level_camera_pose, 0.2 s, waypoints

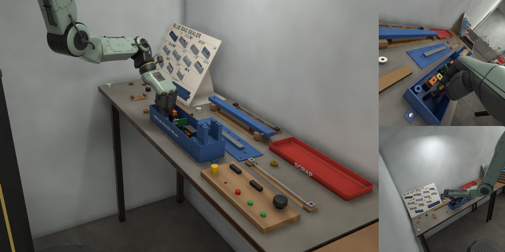R -73 622 1401, 4 100 -4, 70 -6 -71, 0, tips -3 57 141, 24 53 145, 8 55 75, -14 52 68. Base. Camera 671, 1 43 90, 100 -2 0
R482656600504600496570494429000t500500500i500500500m500500500r500500500 B500500500

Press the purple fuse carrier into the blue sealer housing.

R480654599503600494570494429000t524514498i502490494m500499501
